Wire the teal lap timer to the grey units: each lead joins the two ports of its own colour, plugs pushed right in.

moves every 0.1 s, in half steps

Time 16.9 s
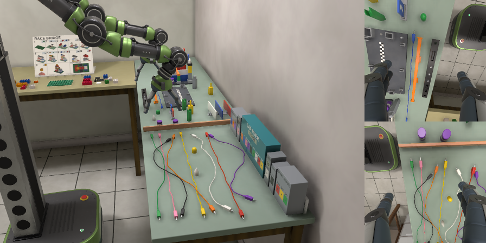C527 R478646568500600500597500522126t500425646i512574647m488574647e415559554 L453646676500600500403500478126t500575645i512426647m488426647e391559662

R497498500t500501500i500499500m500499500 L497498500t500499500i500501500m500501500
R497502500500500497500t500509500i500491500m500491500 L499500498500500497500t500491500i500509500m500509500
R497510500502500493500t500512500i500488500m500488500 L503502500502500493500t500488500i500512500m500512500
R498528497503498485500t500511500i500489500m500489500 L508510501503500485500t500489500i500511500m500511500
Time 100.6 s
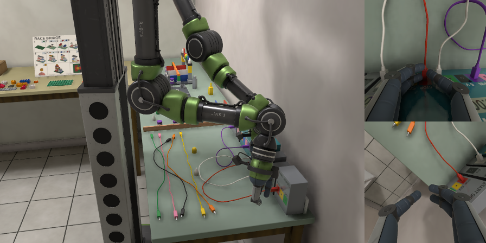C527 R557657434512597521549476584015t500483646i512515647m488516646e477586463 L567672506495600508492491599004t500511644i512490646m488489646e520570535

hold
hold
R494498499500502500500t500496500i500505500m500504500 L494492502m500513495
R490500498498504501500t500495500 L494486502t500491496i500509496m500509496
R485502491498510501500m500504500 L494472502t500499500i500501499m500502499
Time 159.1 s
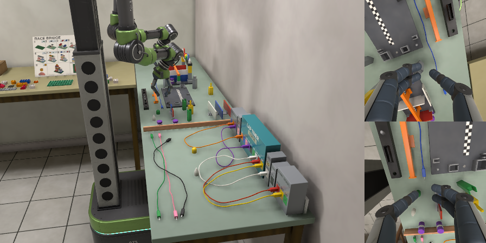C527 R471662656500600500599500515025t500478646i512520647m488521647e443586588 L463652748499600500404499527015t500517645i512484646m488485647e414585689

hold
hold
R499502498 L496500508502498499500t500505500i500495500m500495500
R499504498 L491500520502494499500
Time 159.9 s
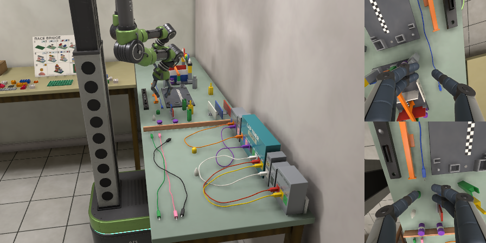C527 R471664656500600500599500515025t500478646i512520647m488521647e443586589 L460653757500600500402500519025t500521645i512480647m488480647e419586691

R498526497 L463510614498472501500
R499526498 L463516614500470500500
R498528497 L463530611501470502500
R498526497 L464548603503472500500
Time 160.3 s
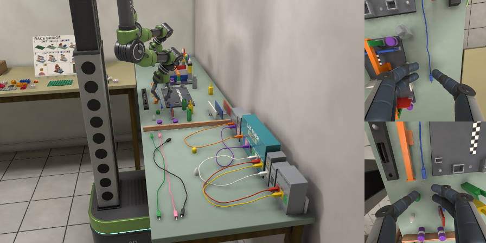C527 R471669656500600500599500515025t500478646i512520647m488521647e444586589 L454656776500600499400500502025t500521645i512480647m488480647e428586703

R499526496 L468566592503474500500
R500524497 L472576577503476500500
R499522496 L478574562500478500500
R498520497 L482564551500482500500
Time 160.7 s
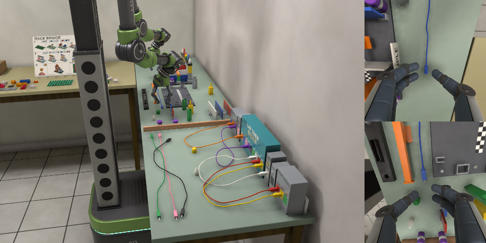C527 R471672656500600500599500515025t500478646i512520647m488521647e444586590 L449667789500600500401500490025t500521645i512480647m488480647e434584717

R498514497 L488546536502488499500
R498508497 L492528522503492500500
R498504497 L495514509
hold
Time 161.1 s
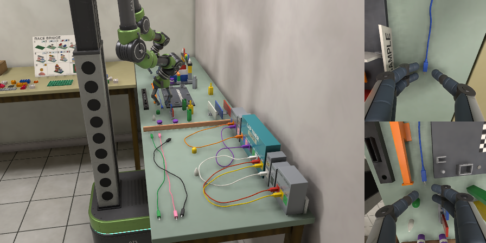C527 R471675656500600500599500515025t500478646i512520647m488521647e445586591 L448675795500600500402500482025t500521645i512480647m488480647e436582725

L497502500
hold
hold
hold
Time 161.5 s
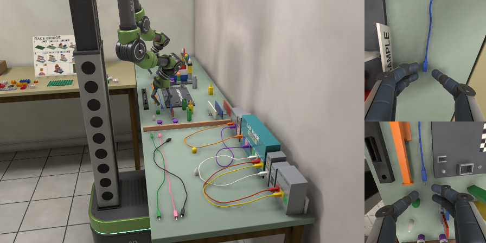C527 R471675656500600500599500515025t500478646i512520647m488521647e445586591 L447675795500600500402500482025t500521645i512480647m488480647e437582726

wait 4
R499500496 L498496497
hold
hold
hold
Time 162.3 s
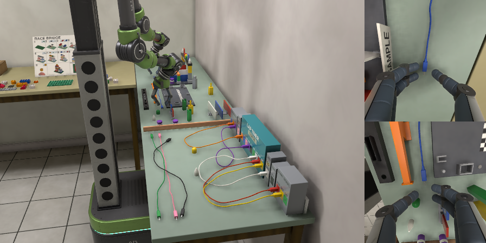C527 R471675655500600500599500515025t500478646i512520647m488521647e445586591 L447675795500600500402500482025t500521645i512480647m488480647e436582726

hold
L499508496
L501516494
L501528494
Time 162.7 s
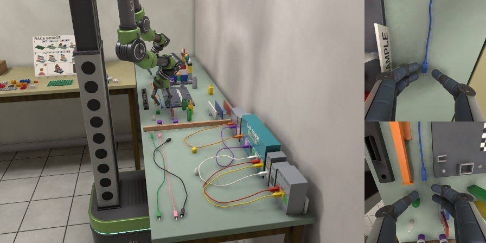C527 R471675655500600500599500515025t500478646i512520647m488521647e445586591 L447677795500600500402500482025t500521645i512480647m488480647e437582726

L501532494
L499530496
L499526496
L498516497
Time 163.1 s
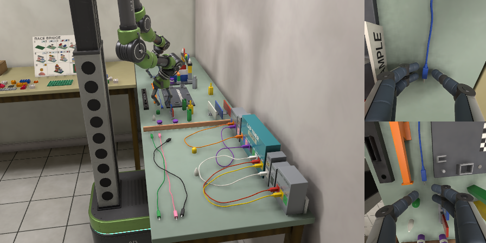C527 R471675655500600500599500515025t500478646i512520647m488521647e445586591 L448681795500600500402500482025t500521645i512480647m488480647e438581729

L498510497
L499504498
L499502498
hold
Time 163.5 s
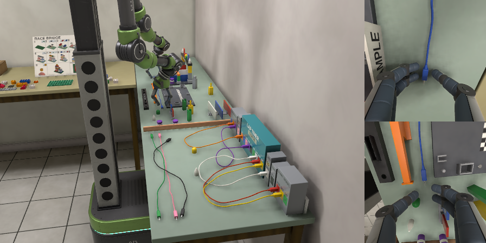C527 R471675655500600500599500515025t500478646i512520647m488521647e445586591 L448683795500600500402500482025t500521645i512480646m488480646e438581730

hold
Lt500497500i500504500m500504500
Lt500496500m500505500
Li500504500
Lt500496500i500504500m500505500
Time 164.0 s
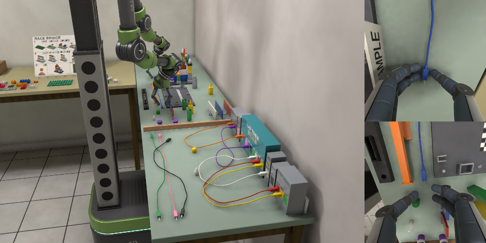C527 R471675655500600500599500515025t500478646i512520647m488521647e445586591 L448683795500600500402500482019t500519645i512483646m488483646e438581730

Lt500496500i500504500m500505500
Lt500496500i500504500m500505500
Lt500496500i500504500m500505500
Lt500496500i500504500m500505500
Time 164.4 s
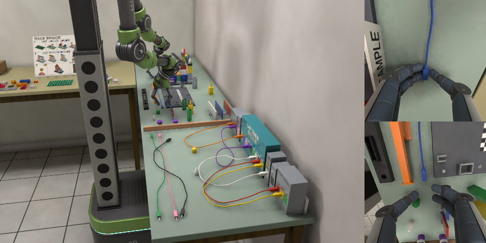C527 R471675655500600500599500515025t500478646i512520647m488521647e445586591 L448683795500600500402500482011t500515645i512487646m488488647e438580730

L498500497499500498500t500498500i500504500m500502500
Lt500501500i500502500m500499500
L498502497t500496498i500503498m500504498
Lt500491496i500506497m500507497
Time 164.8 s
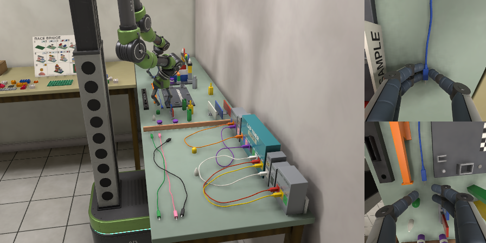C527 R471675655500600500599500515025t500478646i512520647m488521647e445586591 L448683795500600500402500482008t500514645i512489647m488489647e438581730

Lt500488495i500508496m500510496
hold
hold
L499498493
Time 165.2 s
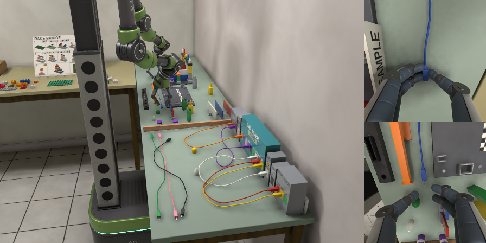C527 R471675655500600500599500515025t500478646i512520647m488521647e445586591 L448683795500600500402500482005t500512644i512490646m488490646e438580730

L498496488
L501496479t500492497i500506498m500507498
L502496473t500493498i500505498m500506498
R498498497 L503496469
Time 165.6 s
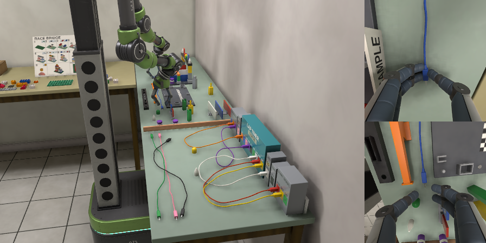C527 R471675655500600500599500515025t500478646i512520647m488521647e445586591 L448683792500600500402500482006t500513644i512490646m488490646e437582727

L504496466
L504498466
L503498469
L503500475
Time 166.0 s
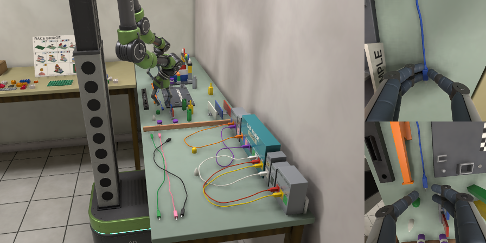C527 R471675655500600500599500515025t500478646i512520647m488521647e445586591 L449682788500600500402500482006t500513645i512489646m488490646e436583722

L502498483
L500500487
hold
hold
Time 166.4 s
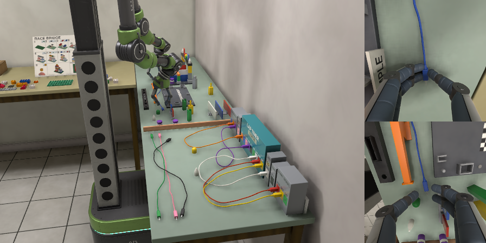C527 R471675655500600500599500515025t500478646i512520647m488521647e445586591 L449683785500600500402500482006t500513645i512489646m488490646e436584720

hold
R497506505500492500500t500504500i500497500m500496500
R496514511500484500500t500505499i500496499m500497499
R496524514500482500500t500503500i500497500m500497500
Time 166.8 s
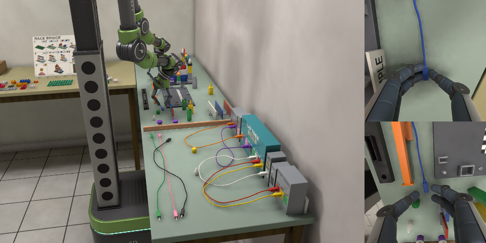C527 R470675656500600500598500517022t500480646i512519647m488519647e445586592 L449683785500600500402500482006t500513645i512489646m488490646e436584720

R496530511500484500500t500505498i500496499m500496499
R497532505t500500501i500501500m500501500
R498530501t500499500i500500501m500500501
R499522498500498500500t500498501i500501501m500501501
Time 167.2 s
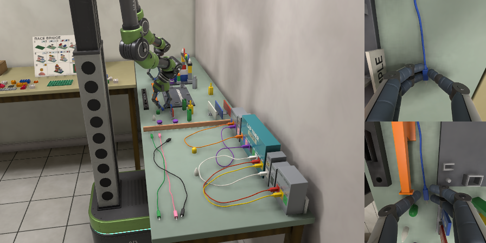C527 R470681658500600500597500526017t500483645i512517646m488517646e448586596 L449683785500600500402500482006t500513645i512489646m488490646e436584720

R498516497
hold
Ri500502500
hold
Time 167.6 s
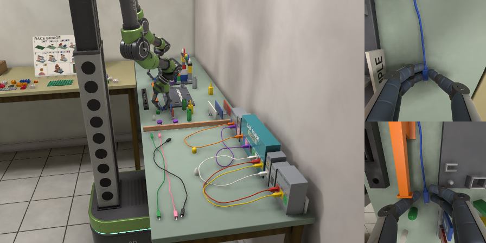C527 R470683658500600500597500526017t500482646i512515646m488517647e448586597 L449683785500600500402500482006t500513645i512489646m488490646e436584720

Ri500503501
hold
Ri500504501
R499502496t500505500i500497501m500494500
R501498494
R501498492t500505500i500496501m500494500
R499500493t500505500i500494500m500494500
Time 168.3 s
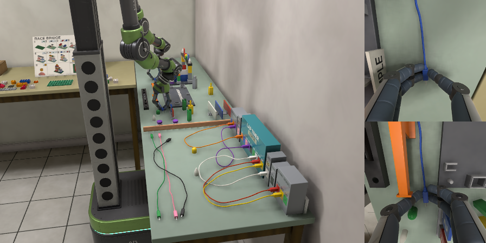C527 R470682657500600500597500526009t500486646i512513647m488513647e448586596 L449683785500600500402500482006t500513645i512489646m488490646e436584720

R499502496t500503500i500494500m500497500
Rt500500499i500493499m500499499
Rt500506498i500495498m500494498
Rt500511496i500492497m500491497
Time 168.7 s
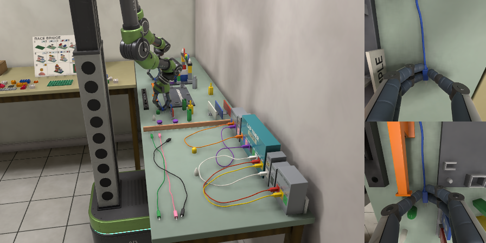C527 R470682657500600500597500526006t500487646i512509647m488511647e448586596 L449683785500600500402500482006t500513645i512489646m488490646e435584720

Rt500515494i500490495m500488495
hold
hold
Rm500489496
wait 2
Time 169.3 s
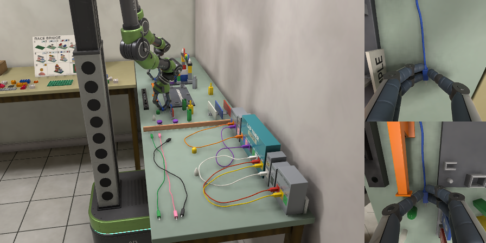C527 R470683657500600500597500526004t500488645i512509647m488511647e448586596 L449683785500600500402500482006t500513645i512489646m488490646e436584720

R498492497 L499488496
R499480496 L500476490
R501454494500498500500 L502450483
R502430493502494499500 L505428478500504500500
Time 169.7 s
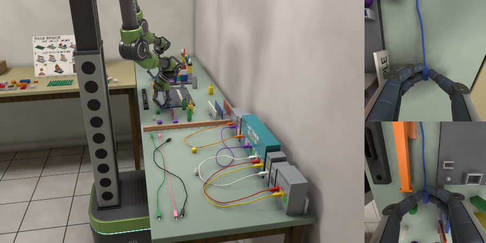C527 R470680657500600500596500526004t500489645i512508647m488511647e447586595 L449679784500600500402500482006t500513645i512489646m488490646e434584717

R506412488509488493500 L508410478500508497500
R509402483517482486500 L511402478500512497500
R514400479527480479500 L513400482499514496500t500491496i500507497m500508497
R515400478531478475500 L516400482499516496500t500490496
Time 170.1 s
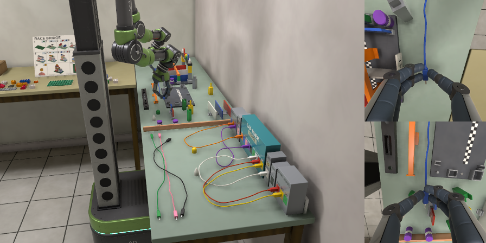C527 R472663655507599510593490535002t500490645i512507646m488512648e441586585 L452662781502600500401502489006t500512645i512489646m488490646e431586708

R520402474533476474500 L519400479505516493500i500508497m500509497
R525402470533474471500 L526400472512518490500t500490496
R539404459529474469500 L537402457522518485500m500509496
R551408449524474466500 L553406442526520482500
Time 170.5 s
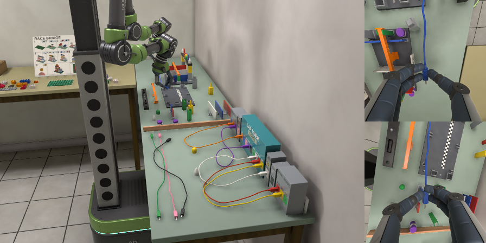C527 R478647650520593530584468544002t500490645i512507646m488512648e432584573 L457646776508599507400508499005t500512645i512489646m488490647e427586700

R567420436515474465500 L568418425527520479500
R577434430506476462500 L581432412524520476500
R583446428497478464500 L587446407520520477500
R585454430490482465500 L587454407517518476500
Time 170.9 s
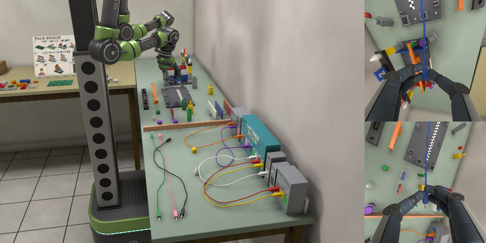C527 R491635639533587538569451553002t500490645i512507646m488512648e422581569 L471635763521596519403519512005t500512645i512489646m488490646e417585689

R577460436486484470500 L579462419512516477500
R564468446486488476500 L566468432509514480500
R546476461486492483500 L548478451506512485500
R531484475490496488500 L532486467502508490500
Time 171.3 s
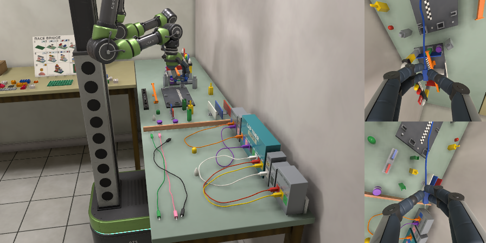C527 R501630631541584535559447561002t500490645i512507646m488512648e419581572 L481630753532592523406527520005t500512645i512489646m488490646e409584688

R517492486 L518492481t500494497i500505498m500506497
hold
Lm500506498
Lt500493498
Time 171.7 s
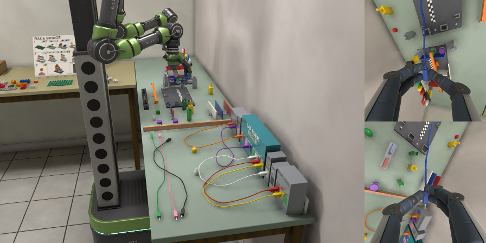C527 R503629630543584533557446562002t500490645i512507646m488512648e419581572 L483629750534591522407529522006t500513644i512489646m488490646e409584688

hold
hold
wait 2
R498500501 L498500501
R500500503 L500502503
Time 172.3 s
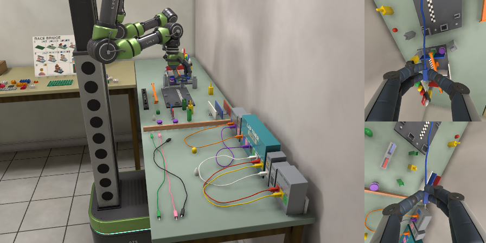C527 R503630630543584533557446562002t500490645i512507646m488512648e419581572 L483629751534591522407529522006t500512645i512489646m488490647e409584688

hold
L498500501
hold
hold
B501497499
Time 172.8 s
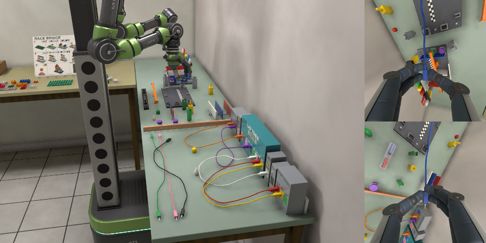C527 R503630630543584533557446562002t500490645i512507646m488512648e420581572 L483629751534591522407529522006t500512645i512489646m488490647e409584688

B502489495
B504476490
B505463485
B507452480
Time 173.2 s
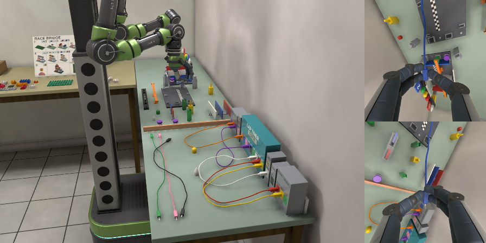C527 R506629618544584531559447561002t500490645i512507646m488512648e420581564 L490629739535591521408530525006t500512645i512489646m488490647e413584680

B508444477
B509439475
B509438474
B509439474
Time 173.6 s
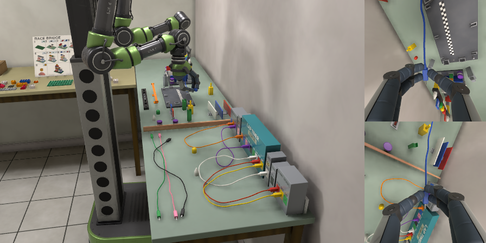C527 R512630585546584528563446556002t500490645i512507646m488512648e422581540 L505629707536591519410529532006t500512645i512489646m488490647e423584656

B509442475
B508448478
R497498502 B506458482
B505469486
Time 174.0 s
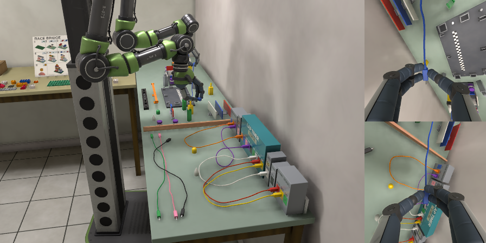C527 R515630561548584526566446552002t500490645i512507646m488512648e422581519 L514629684537591517412529537006t500512645i512489646m488490647e430584635

B503481491
hold
hold
hold
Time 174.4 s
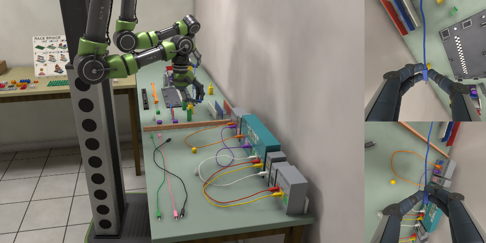C527 R515630556548584525567446552002t500490645i512507646m488512648e422581514 L516629679537591516412529538006t500512645i512489646m488490647e432584630

hold
hold
hold
hold
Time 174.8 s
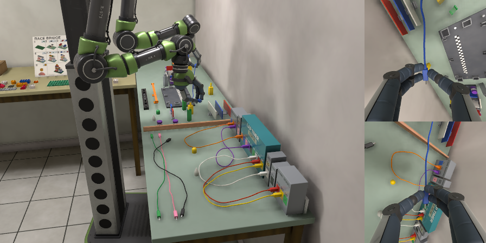C527 R515630556548584525567446551002t500490645i512507646m488512648e422581514 L516629679538591516412529538006t500512645i512489646m488490647e432584630

hold
hold
hold
R501498502500496500500 L500500497500502500500
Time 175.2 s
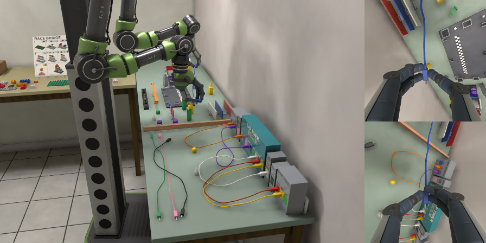C527 R515630556548584525567446551002t500490645i512507646m488512648e422581514 L516629679538591516412529538006t500512645i512489646m488490647e432584630

R506498498497490500500 L501500489500506500500
R516498495496482501500 L506498475498514501500
R525498493493472501500 L510498464497520502500
R535498492492464499500 L512500452497526502500
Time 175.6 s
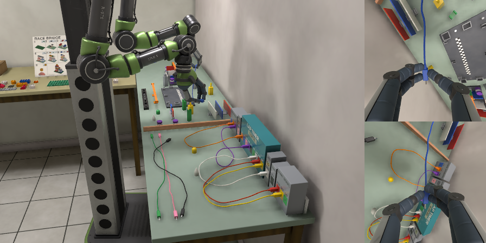C527 R517629556545585528561448560002t500490645i512507646m488512648e424582516 L517629675538592512415529545006t500512645i512489646m488490647e431584630

R539500492490456500500 L515502445495530504500
R545500489486454501500 L516502436495534504500
R547500488484452503500 L517502432495534504500
R550502488484452505500 L520504425494534502500
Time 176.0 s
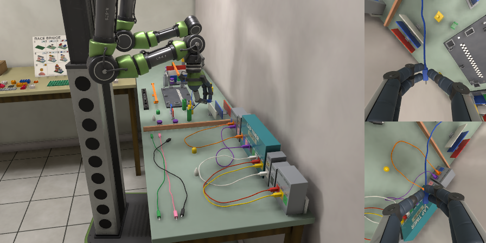C527 R524630554538587532545452575002t500490645i512507646m488512648e431584520 L520629666537593504423528557006t500512645i512489646m488490647e430584633

R552504489483452508500 L520506420494534502500
R554506487483454511500 L522508413494534502500
R558508487483456514500 L522510406493532501500
R562512484483456517500 L524514396493532501500
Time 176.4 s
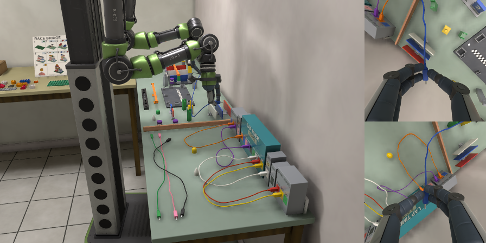C527 R534631552522592532523463590002t500490645i512507646m488512648e442586525 L524631649536593493436530571006t500512645i512489646m488490647e430584637

R566516483484456518500 L527518389492532499500
R567518482485456517500 L527520381492532499500t500491496i500506498m500507497
R569522481486454514500 L528522375491532502500t500490496i500507498m500508497
R569534481488454510500 L528526375493532503500t500489495i500508497m500509496
